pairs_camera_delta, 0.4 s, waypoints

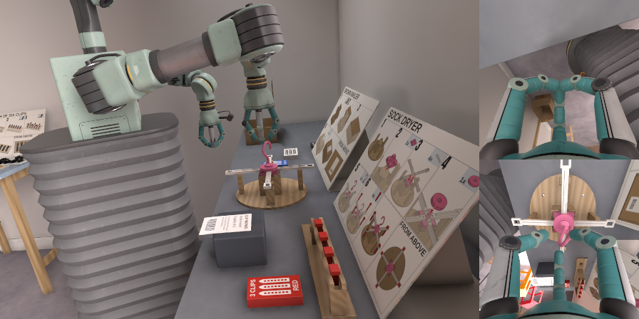R 69 -69 974, 12 94 31, 81 9 -58, 39, tips 0 -27 147, 24 14 147, -24 14 146. L -102 -49 1241, 13 94 30, 13 29 -95, 0, tips 0 8 133, 7 -4 133, -7 -3 133. Base. Camera 431, -12 -94 -31

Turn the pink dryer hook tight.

R: position x=+0 y=+25 z=+2 rotation rx=-3.3 ry=-24.9 rz=-8.1 grip=-1 thumb thumb_x=+0 thumb_y=+1 thumb_z=+0 index index_x=+0 index_y=+0 index_z=+0 middle middle_x=+1 middle_y=+0 middle_z=+0 | L: position x=+0 y=+0 z=+0 grip=+1 thumb thumb_x=+0 thumb_y=-3 thumb_z=-2 index index_x=-5 index_y=+3 index_z=-3 middle middle_x=+5 middle_y=+2 middle_z=-3 | base forward=+0 left=+0 turn_left=+0.0
